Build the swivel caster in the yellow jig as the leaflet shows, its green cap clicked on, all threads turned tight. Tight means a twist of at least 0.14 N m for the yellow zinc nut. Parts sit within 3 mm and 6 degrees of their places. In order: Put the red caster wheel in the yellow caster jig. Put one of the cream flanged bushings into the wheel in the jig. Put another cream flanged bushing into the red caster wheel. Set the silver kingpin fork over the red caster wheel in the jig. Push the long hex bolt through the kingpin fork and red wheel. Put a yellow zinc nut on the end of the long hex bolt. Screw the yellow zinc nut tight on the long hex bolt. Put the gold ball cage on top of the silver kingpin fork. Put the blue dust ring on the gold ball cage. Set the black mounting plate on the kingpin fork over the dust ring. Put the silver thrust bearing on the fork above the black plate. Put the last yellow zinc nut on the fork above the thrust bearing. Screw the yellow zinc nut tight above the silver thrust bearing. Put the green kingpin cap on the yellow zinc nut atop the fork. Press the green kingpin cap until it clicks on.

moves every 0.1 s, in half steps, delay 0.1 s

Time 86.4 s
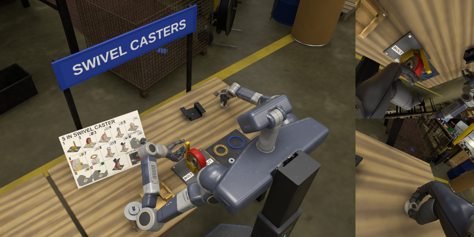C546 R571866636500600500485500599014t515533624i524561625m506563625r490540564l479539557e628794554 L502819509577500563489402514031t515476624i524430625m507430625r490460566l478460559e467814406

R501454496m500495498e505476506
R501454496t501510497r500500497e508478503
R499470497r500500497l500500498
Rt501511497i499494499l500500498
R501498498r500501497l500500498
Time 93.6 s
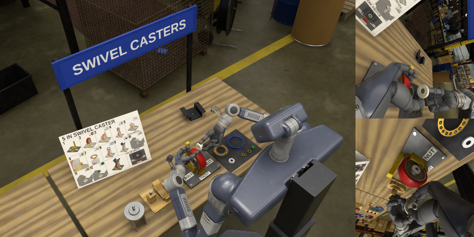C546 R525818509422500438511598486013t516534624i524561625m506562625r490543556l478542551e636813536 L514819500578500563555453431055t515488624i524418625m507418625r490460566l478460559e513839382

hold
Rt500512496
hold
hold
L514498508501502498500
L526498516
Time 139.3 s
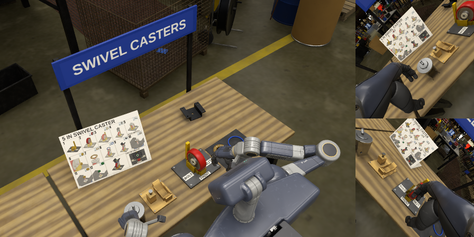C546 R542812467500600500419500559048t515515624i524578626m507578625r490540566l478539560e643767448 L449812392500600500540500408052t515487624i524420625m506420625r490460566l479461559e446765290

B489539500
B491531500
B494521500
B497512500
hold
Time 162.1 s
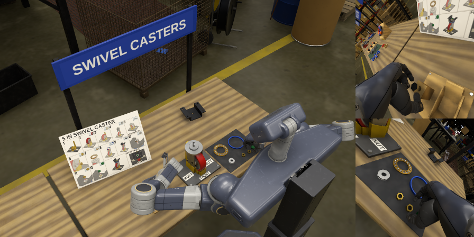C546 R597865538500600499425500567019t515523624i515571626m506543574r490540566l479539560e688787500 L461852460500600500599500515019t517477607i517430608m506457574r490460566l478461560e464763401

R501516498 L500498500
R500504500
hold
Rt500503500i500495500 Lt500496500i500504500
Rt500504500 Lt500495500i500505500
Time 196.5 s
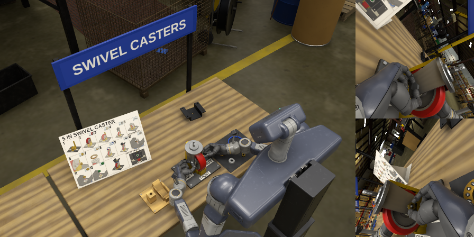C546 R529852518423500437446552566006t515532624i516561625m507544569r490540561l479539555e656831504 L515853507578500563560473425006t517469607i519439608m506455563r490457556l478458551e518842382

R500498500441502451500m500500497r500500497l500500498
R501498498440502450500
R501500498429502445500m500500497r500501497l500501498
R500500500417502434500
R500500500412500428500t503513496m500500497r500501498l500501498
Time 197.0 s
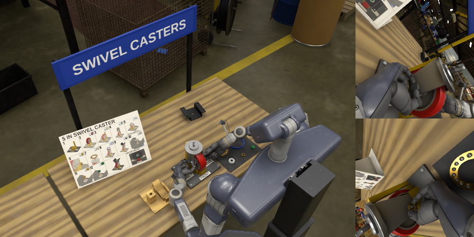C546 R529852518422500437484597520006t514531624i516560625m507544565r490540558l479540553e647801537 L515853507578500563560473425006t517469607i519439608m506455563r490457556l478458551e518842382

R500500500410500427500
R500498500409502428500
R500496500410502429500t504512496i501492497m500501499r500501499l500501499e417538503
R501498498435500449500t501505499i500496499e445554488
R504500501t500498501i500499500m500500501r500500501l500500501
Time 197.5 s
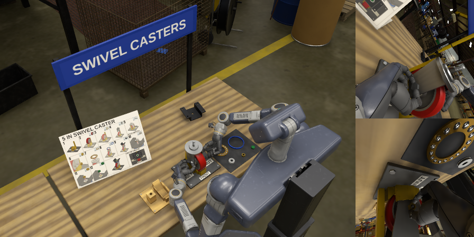C546 R529852519422501437543574448006t514532624i516562625m507545563r491541557l478541551e627801542 L514853507578500563560473425006t517469607i519439608m506455563r490457556l478458551e518842382

R507502500521500519500t499497501i500501500m500499501r500499501l500499501
R509502501563500552500t500496500i500502500
R507500500584500569500t500496500i500503500e592510474
R504500501588498572500t501495500i500505500m500500502r500500502l500500502
R503500500590500573500t501497500m500500504r500500504e581544444
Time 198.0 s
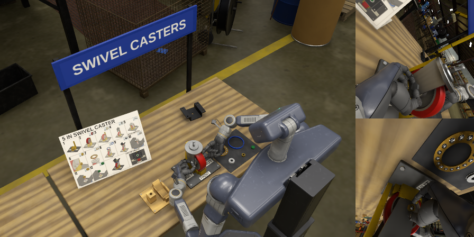C546 R530852519422500437502600498013t514526625i516565625m507544564r491540558l478540552e644805537 L515853507578500563560473425006t517469607i519439608m506455563r490457556l478458551e518842382

R500498500588500572500i499503500m499499507r500499504l501499505
R498498499580500564500i499502500m499499507r499500506
R500498497566502552500t501500500m500500502l500500503
R501500498558500546500m500500502l500500502
R501502498556500545500t501506500i500495500m500501503r500500502l500499503
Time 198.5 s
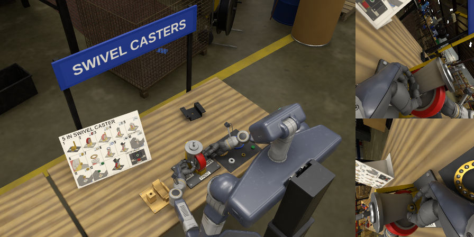C546 R530852519422500437451563561016t515525625i515569625m506543571r490540565l478540558e657827510 L515853507578500563560473425006t517469607i519439608m506455563r490457556l478458551e518842382

R500502497556500545500t500506500 Lt501495497
R496500495556498545500t500506500i500495500
R496498495548498539500t500500499i500495500e448546414
R498498496527500521500t500499500i500495500
R501500498500500497500i501495500e514490522
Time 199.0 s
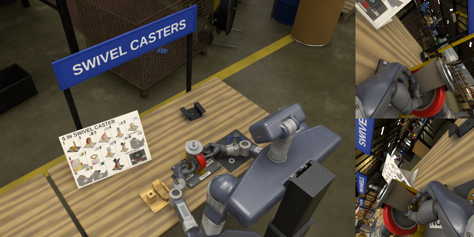C546 R529852519422500437438513577009t515529624i515562626m506544574r490540566l478539560e647843483 L515853507578500563560473425006t518469607i519439608m506455563r490457556l478458551e518842382

R502502497470500474500i501494500e549458583
R502500497450500460500t500504499i500496499l501501499
R501498498445500456500t501509498i501492497m500500497r500500498l501501498e540402655
R501496498444500455500t502514496i502488495r500500497l501500497
R501496498440502453500m500500497l501500497
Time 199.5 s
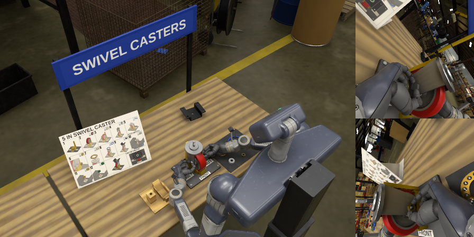C546 R529852518423501437451562561007t515529624i516559625m506544572r490540565l479539558e657822517 L515853507578500563560473425006t518469606i519439608m506455563r490457556l478458551e518842382

R501498498435502449500t502514496i502487495m500500497r500500497
R502498501425502440500i502487496m500500497r500500497l501500497
R502498501415500430500m500500497
R500498500412500428500m500500497r500500497l500500498
R500498500409502428500m500500497r500500497l500500498
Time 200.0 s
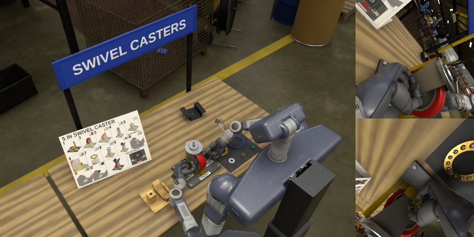C546 R529852518422501437511599488007t514530624i516559626m506544568r490540560l479539554e641796541 L515853507578500563560473425006t519469607i519439608m506455563r490457556l478458551e518842382

R499496502409502428500e412508516
R499496502419500435500t502509498i501490497e423544497
R502498501451500463500t501502500i500497499m500500501r500500501l500500501
R504500501491502496500t500498500i500501500 Lt498495497
R506502502539502532500t500497500i500502500
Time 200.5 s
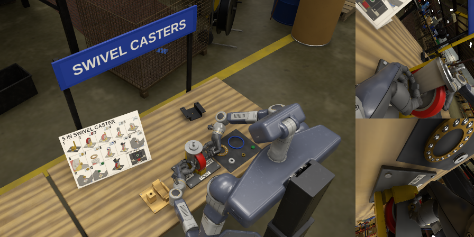C546 R529852518422501437543574448008t513530624i515562626m506544567r490539560l479539554e627801543 L514853507578500563560473425006t518469607i519439608m506455563r490457556l478458551e518842382

R508502503575500560500t500496500i500502500
R508500503588500572500t501495500i500504499m500500501r500500501
R504500501590500573500i500507499m500499503r500500503l500500502e588534455
R501500498588500572500t501498500m500499504r500501504l500500504
R500498497586500568500t501500500m500499504
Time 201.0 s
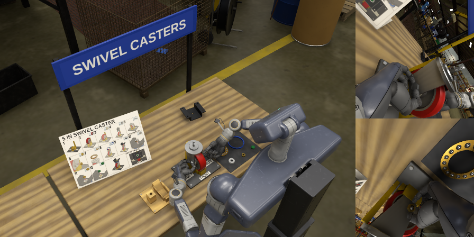C546 R530852519422500437482596522016t514525624i516568625m507543570r490539562l479539556e650809532 L515853507578500563560473425006t517469606i519439608m506455563r490457556l478458551e518842382

R501498498575500560500i499501500m500500502r500501503l500500503e546582407
R501500498565500551500m500500502
R500502500558500546500t500504500i499497500m500500502r500500502l500500502
R500502497556500545500i500496500
R498500496556500545500t500504500i500496500
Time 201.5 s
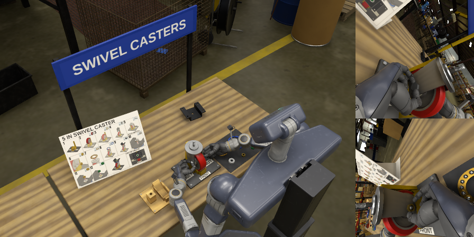C546 R530852519422500438443540571012t515528624i515567625m507543574r490540566l478539560e655834500 L515853507578500563560473425006t517469606i519439608m506455563r490457556l478458551e518842382

R496500495556500545500t500503500i500496500
R497498498540500530500t500498500i500496500e457532436
R498498499i500496500
R502502497483498486500i500495500e534474556
R502502497457498464500i500495500
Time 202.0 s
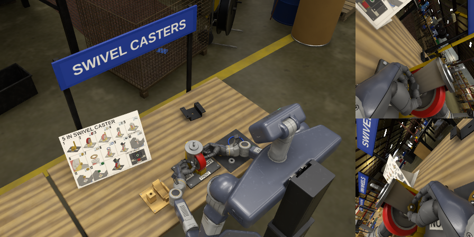C546 R529853518422500437439520576011t515526624i515562625m507543574r490540566l478539560e650841488 L515853507578500563560473425006t517469606i519439608m506455563r490457556l478458551e518842382

R504498498445500454500i501495500
R501496498440502453500t501504500i501497499r500500499l501500499e526382668
R501496498440502453500t501509498i501493497m500500498r500500498l501500498
R500496500440502453500t502513497i502489496m500500497r500500497l501500497
R500498500432502444500t501512497i502489496m500500497r500500497
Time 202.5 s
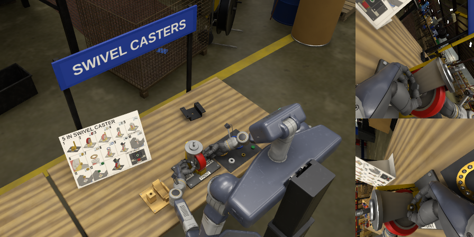C546 R529852518422500437462579548007t514529624i516559625m507543572r491540564l479539558e654810529 L515853507578500563560473425006t517469606i519439608m506455563r490457556l478458551e518842382

R502500501417500434500m500500497r500500497l501500497
R500498500410502429500t502508499i501492498m500500497r500500497
R501496498410502427500t503509498i501491497m500500497l500500498e414456542
R500496500409500428500t504510498i501489497m500500497r499500497l500500498e412494524
R500496500410500429500i501489496e420546499
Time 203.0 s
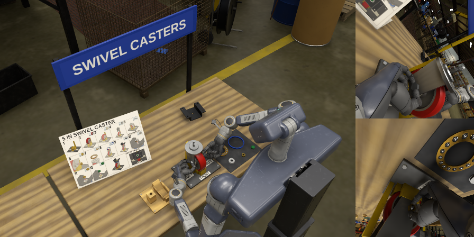C546 R529852518422501437525592470007t513530624i516559625m507543568r491540560l479539555e633795544 L515853507578500563560473425006t517469607i519439608m506455563r490457556l478458551e518842382

R503498500437500451500t502504499i501495498m500500499r500500499
Rt500499500i501500500m500500502r501500502l500500501
R506500502521500519500t499498500i500502500m500500502
R508502503562500551500t500496500i500503500
R506502502584500569500t500495500i500503500
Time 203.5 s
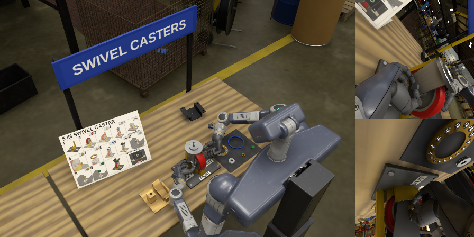C546 R530852519422501437523594473011t513527624i516562625m507543569r491540561l479539555e633801542 L514853507578500563560473425006t517469607i519439608m506455563r490457556l478458551e518842382

R504500501590500573500t500495500i499507500m500500502r499500502l500500502e594526461
R503498500590500573500t501499500i499507500
R501498498588500572500i499505500m500499503r499500502l500499502e574566427
R498498499580502564500i499503500m499500502r500500502l500500502
R500500500568502553500t501500500i499502500m499500502r500500502
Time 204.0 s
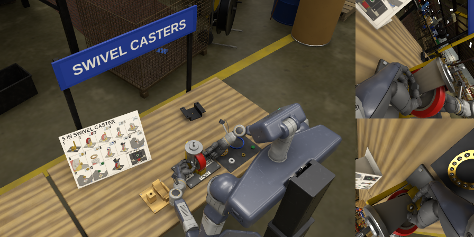C546 R530852519422500437460577549016t514525624i515569625m506543572r490540564l479539558e655816524 L515853507578500563560473425006t517469607i519439608m506455563r490457556l478458551e518842382

R501500498560500547500i499501500m500500502r500500502l500500502
R500502497558500546500m500500502
R498502496556500545500i500499500
R496500495556498545500m500501501
R496498495548498536500
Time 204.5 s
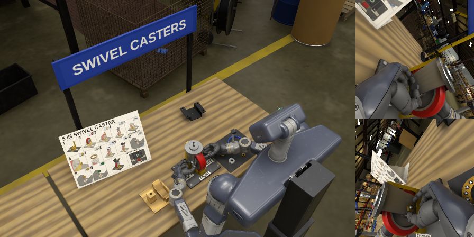C546 R529852519422500437439520576017t515525624i515569625m506543574r490540565l478539559e650841488 L515853507578500563560473425006t517469607i519439608m506455563r490457556l478458551e518842382

R498498496526500518500
R501500498
hold
hold
Rt500504500i500495500
hold
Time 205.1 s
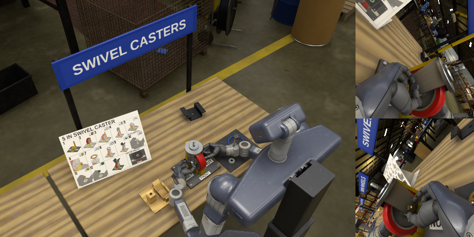C546 R529852518422501437438512577017t515525624i515569625m506544574r490540565l478539559e646843483 L515853507578500563560473425006t517469606i519439608m506455563r490457556l478458551e518842382

Ri500495500
Rt500503500i500495500
Rt500503500i500495500
Rt500503500i500495500
Rt500498500i501494500
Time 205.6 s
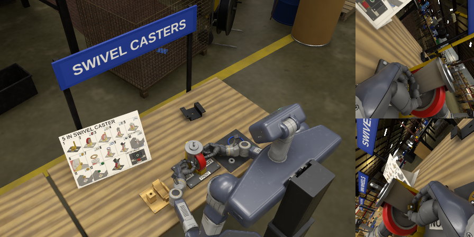C546 R529852518422501437438512577008t515529624i515561626m506544574r490540565l478539559e646843483 L515853507578500563560473425006t517469607i519439608m506455563r490457556l478458551e518842382

Rt501502500i501496499
Rt501508498i501493497m500500498r500501499l501501499
Rt501515496i501490495m500500497r500500497l501500497
R502500497489500492500i502489496e521486529 Lt501495498
R504500498465500473500i502488496m500500497r500500497l501500497
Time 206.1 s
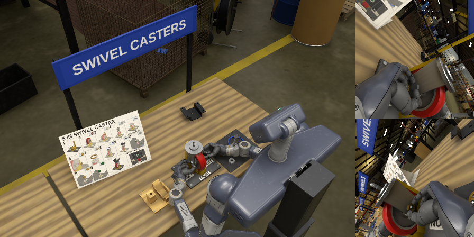C546 R529852518422500437438517577007t515530624i516559625m506544572r490540563l479539557e648842485 L515853507578500563560473425006t517469607i519439608m506455563r490457556l478458551e518842382

R503498500450500460500m500500497r500500497l501500498e558432626
R503498500445500456500m500500497l500500498
R501498498444502455500t502512497m500500497r500500497l500500498e515388655
R500496500442502454500
R500496500437500451500m500500497r500501497l500501498e467390616
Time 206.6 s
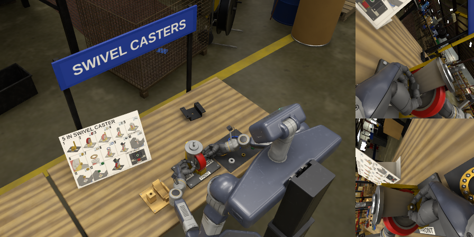C546 R529852518422501437454568557006t514530624i516559625m507544568r490540560l479539554e656817523 L515853507578500563560473425006t518469607i519439608m506455563r490457556l478458551e518842382

R501498498424500441500
R503500500415502433500m500500497l500501498e430416578
R503498500412502428500
R500496500410500427500m500500497r499501499l500501499
R500496500409500428500
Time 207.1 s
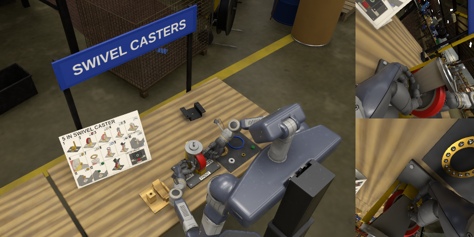C546 R529852518422501437517596479006t513530624i516559625m507544564r490541557l479541551e637797542 L515853507578500563560473425006t518469607i519439608m506455563r490457556l478458551e518842382

R500496500417500437500t503509498i501492498m500501499e420538499
R502498501452500464500t501502499i500497499m500500501r501500500
R504502501493500495500t500498500i500500499r501499501l500499500
R506502502539500532500t500497500i500501499
R508502503572500561500t500496500i500503500
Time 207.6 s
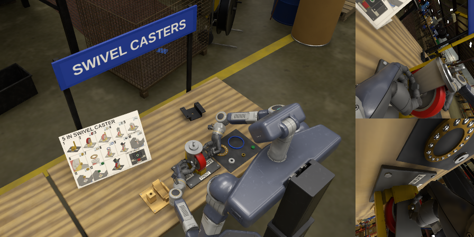C546 R529852518422501437540578452009t513529624i515561625m507544564r491541557l478541551e630802542 L514853507578500563560473425006t518469607i519439608m506455563r490457556l478458551e518842382

R506500502588500572500t500495500i500505500m500500501l500500501
R503500500590502573500t501496500i500507500m500499505r499500503l500500503e590536453
R501500498588502572500t501499500m500499504r500499504l501499503
R501500498586500568500l501499506
R501498498575500560500i499503501m499500506r500500505l501499504e547580406
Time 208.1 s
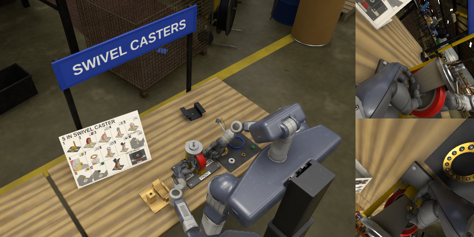C546 R530852519422499437476592529016t514525624i516568625m507543568r490540561l478540554e654815526 L515853507578500563560473425006t518469607i519439608m506455563r490457556l478458551e518842382

R500498500565502551500t501500501l500500503
R501502498560502547500t501503500i500497500r499501504l500500503
R500502497556500545500t501504501i500494500l500500502
R496500495556498545500t500505500i500494500
R496500495558498543500t500504500i500494500
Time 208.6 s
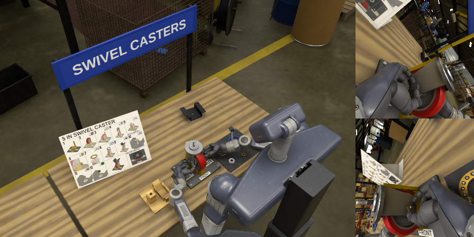C546 R530852519422499438443540571012t515528624i515567626m506543574r490540566l479539560e652839491 L515853507578500563560473425006t518469607i519439608m506455563r490457556l478458551e518842382

R498498496540500530500t500505500i501494500e459532437
R500498497i501494500
R500502497483500486500t500499500e534476553
R502502497457500464500t500505498i500494498
R502500497447498457500t501511497i501491497m500500497r500500497l500500498
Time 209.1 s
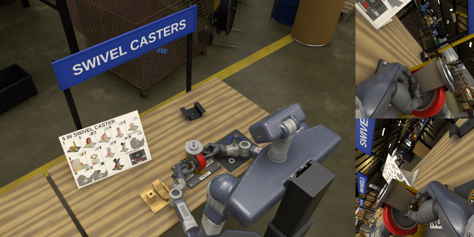C546 R529853518422500437440526575008t515529625i516561626m506543574r490540566l479539560e654837495 L515853507578500563560473425006t518469607i519439608m506455563r490457556l478458551e518842382

R501498498444500455500t502515495i502488495l501500497e527388663
R501496498441502451500t502514496r500500497
R500496500439502452500t502515496i502487496m500500497r500500497l501501497
R500496500430500446500t502514496m500500497r500500497
R501498498419500435500l500500498
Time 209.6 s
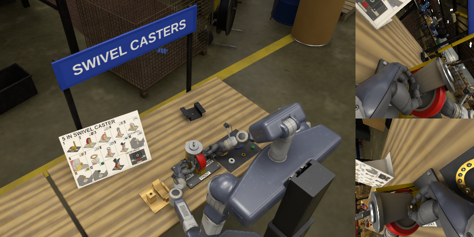C546 R529852518422500437465583543006t514531624i516560626m506544570r490540562l479540556e651805534 L515853507578500563560473425006t518469607i519439608m506455563r490457556l478458551e518842382

R500498500413500429500m500500497r500501497l500500498
R500498500410500427500
R498498499409502428500t504514496m500500497r500501497l500501498e412498524 Lt499495497
R498498499410502429500t504513497i501488496e417540503
R500498500432500447500t502506498i500494498m500500499r500500499e438552491
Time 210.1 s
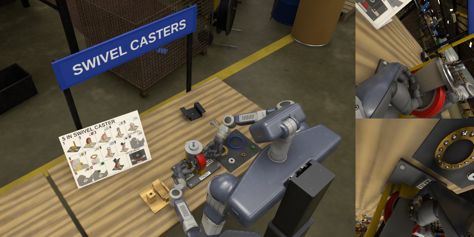C546 R529852518422501438536583457006t513531624i516560626m506544566r490541558l478541553e629798543 L514853507578500563560473425006t518469607i519439608m506455563r490457556l478458551e518842382

R503498500467500477500t500499500i500499500m500500501r500500501l500499501
R504500501514500515500t500498500i500501500
R508502503559500552500t500497500i500502500
R508502503584500569500t500496500i500503499m500500501e593512475
R506500499588500572500t501494500i500508499m500500502r500500502l501500502e591522464
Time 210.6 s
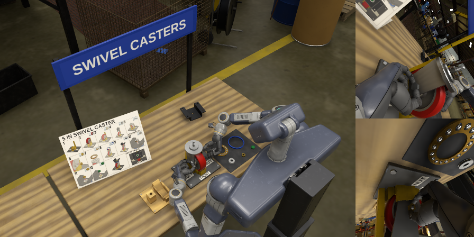C546 R529852519422500437523593471010t513529624i516562626m506544566r490541559l478540554e638803540 L514853507578500563560473425006t518469607i519439608m506455563r490457556l478458551e518842382

R503500500588500572500t501496500m500499504r500499504l500500503
R500498500590502573500i499506500m500498504r500499504e575564425
R498498499581502565500t501500500m500499504r500499504l500500503
R500498497570502554500r500500502
R501500498561500548500r500500502
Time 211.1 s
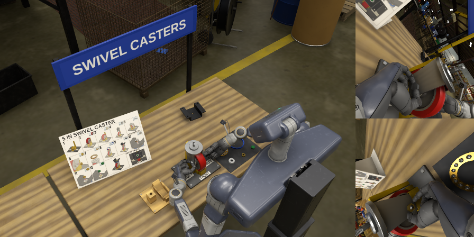C546 R530852519422500437461579548017t514524624i515570625m506542572r490540564l478539557e656821518 L515853507578500563560473425006t518469607i519439608m506455563r490457556l478458551e518841382

R501502498556500545500t501505500i500496500m500501503r500500502l501500502
R498502496556500545500
R496500495556498545500i500496500m500501502
R496498495549498537500t500504500i500496500e447548411
R498498496527500521500t500504500i500496500
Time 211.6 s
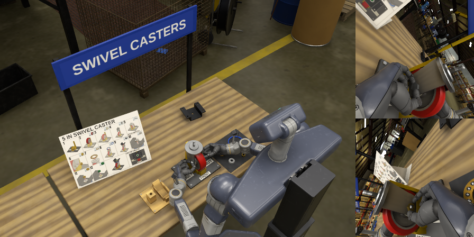C546 R529852518422500437438517577011t515529624i515566625m506543574r490540566l479539560e648842484 L515853507578500563560473425006t518469607i519439608m506455563r490457556l478458551e518842382

R500500497498500499500t500499500i500496500e514492522
R502502497470500474500i500496500e551456590
R502500497451500458500i500496500
R501498498444500455500t500504499i500498499
R498496499440500453500t501510498i501494498m500500498r500501498l500500498e507374667
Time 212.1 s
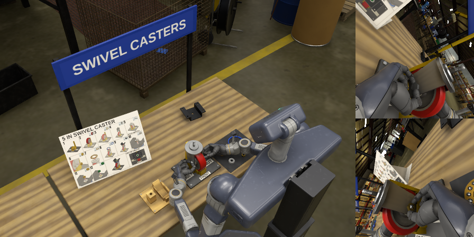C546 R529853518422501437444546569010t515528624i515562626m506543574r490540566l479539560e657828509 L515853507578500563560473425006t518469607i519439608m506455563r490457556l478458551e518842382

R498496499439500452500t501513497i501491497m500500497r500500497e479364654
R500496500435502449500t502510498i501493498m500500497l501500497
R500498500425502440500t504510498i501492498m500500497r500500497
R500500500414502432500t505512497i502491497m500500497r500500497l501500498
R500498500410502427500i502490497m500500497r500500497l500500498
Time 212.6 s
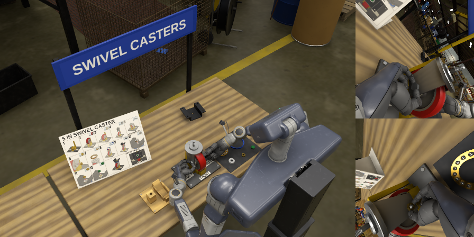C546 R529852518422500437483596521006t513531624i516560625m506543571r490540562l479539557e644798540 L514853507578500563560473425006t518469607i519439608m506455563r490457556l478458551e518842382

R499496502408500425500m500500497r500500497l500500498
R496496502407500427500i501491497m500500497l500500498e415528509
R498498503419502438500t504508498i500494498m500500499e432564489
R502500501454500465500t501502500i500498500m500500501r500500501l500500501
R503502502496500499500t501499500i501500500m500500502
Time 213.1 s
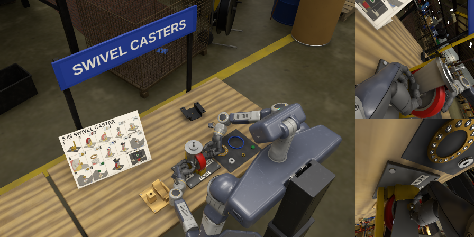C546 R529852518422501437544573447006t512531624i515561625m506544568r491540559l479540554e626801543 L514853507578500563560473425006t518469607i519439608m506455563r490457556l478458551e518842382

R507502505541502536500t501497500i501502500
R508504506575502563500t501496500i500503500
R508502503588500572500t501496500i500504500m500500501r500500501
R503498500590500573500t502497500i499506500m500500502r500500502l500500502e588536452
R501498498588500572500i499506500m500499503l500500503
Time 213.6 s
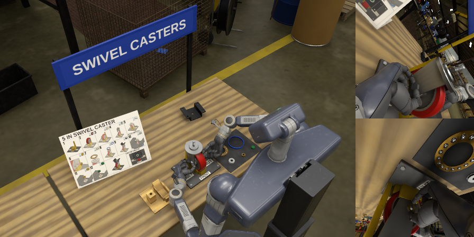C546 R530852519422500437501600498013t512526624i516564625m506544569r491540561l479540555e646807535 L515853507578500563560473425006t518469607i519439608m506455563r490457556l478458551e518842382

R501498498586502568500t502499500i499506500m500499503r500500502
R500498500573502559500i499505500m500500502r500500502e545582405
R500500500563500549500m500501502r500500502l500500502
R501502498558500546500i499500500r500500502
R498502496556500545500i500498500
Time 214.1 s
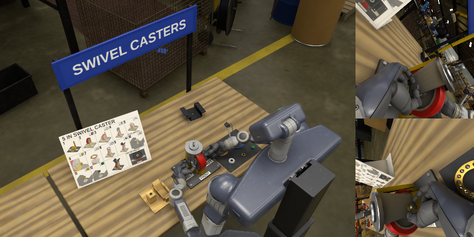C546 R530852519422500437448557564018t514525624i515571625m507544573r491540565l478539559e657830506 L515853507578500563560473425006t517469607i519439608m506455563r490457556l478458551e518842382

R496500495556500545500r499500501
R495500494555500544500
R496498495538500529500
hold
hold
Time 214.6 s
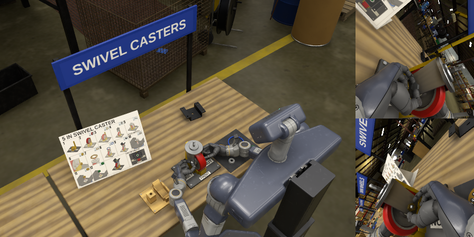C546 R529852518422500438438512578017t514525624i515569625m507544574r490540565l478540560e646844482 L515853507578500563560473425006t517469607i519439608m506455563r490457556l478458551e518842382

R501500498
hold
Rt501502500i500498500
Rt501504500i500496500
hold
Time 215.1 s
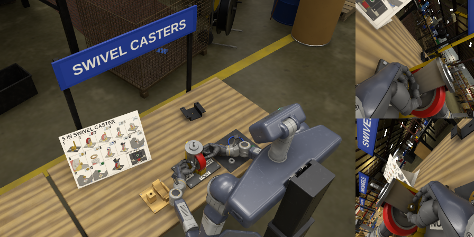C546 R529852518422500437438512577015t515526624i515568625m507544574r490540565l478540560e646844482 L515853507578500563560473425006t517469607i519439608m506455563r490457556l478458551e518842382

Rt500504500i500496500
Rt500503500i500496500
Rt500499500i500496500
Ri501496500
Ri501495500
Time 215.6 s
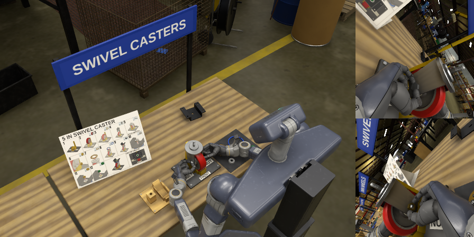C546 R529852518422500437438512577011t515528624i515563625m507544574r490540565l478540560e646844482 L515853507578500563560473425006t517469607i519439608m506455563r490457556l478458551e518842382

hold
Ri500497500
Rt500505499i500496498
Rt501510498i501492497m500500497r500501498l501500498
R501498496498500499500t501514497i502488496r500500497e507496510
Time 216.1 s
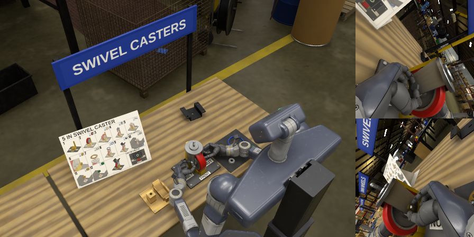C546 R529852518422500437438513577009t515528624i516560625m507544573r490540565l478540559e646844482 L515853507578500563560473425006t517469607i519439608m506455563r490457556l478458551e518842382

R502500497478500482500m500500497l501500497e541470563
R502500497457500464500m500500497r500500497e561436622
R501498498447500457500m500500497r500500497l501500498
R500496497444500455500m500500497l501500498
R498496499440500453500m500500497r500501497l500500498
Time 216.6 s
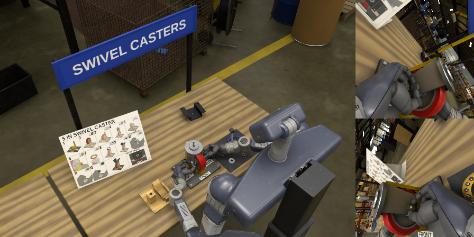C546 R529852518422500437449558564007t514530624i516559625m507544568r490540561l479540556e657825513 L515853507578500563560473425006t517469607i519439608m506455563r490457556l478458551e518842382

R498496499439500452500e466372638
R500498497430500443500t504512497m500500497r500501497l500500498e447388607
R500498497419502435500
R500498497412502428500m500500497r500501498l500501498
R500498497410500427500e413458544
